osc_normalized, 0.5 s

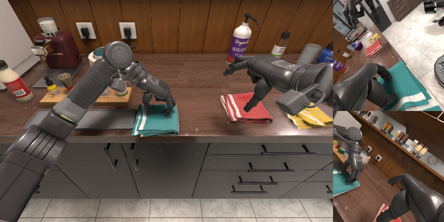R 457 -189 1086, 44 18 -88, 81 33 48, 94, tips 15 -7 124, 24 101 125, 7 101 125, -10 41 66, -21 39 60. L 515 26 948, 0 0 -100, 0 100 0, 38, tips 15 -20 124, 23 -73 125, 6 -73 125, -10 -40 66, -21 -39 60. Base. Head 0 39. Camera 122 -2 1332, 72 0 -70, 0 -100 0

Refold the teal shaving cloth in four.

[-0.002, 0.001, 0.001, 0.000, 0.000, 0.000, -0.94, 0.000, 0.000, 0.000, 0.000, 0.000, 0.000, 0.000, 0.000, 0.000, 0.000, 0.000, 0.000, 0.000, 0.000, 0.000, -0.003, -0.003, -0.053, -0.006, 0.006, -0.006, 0.21, 0.000, 0.000, 0.000, 0.000, 0.000, 0.000, 0.000, 0.000, 0.000, 0.000, 0.000, 0.000, 0.000, 0.000, 0.000, 0.000, 0.000, 0.000, 0.000, 0.000]
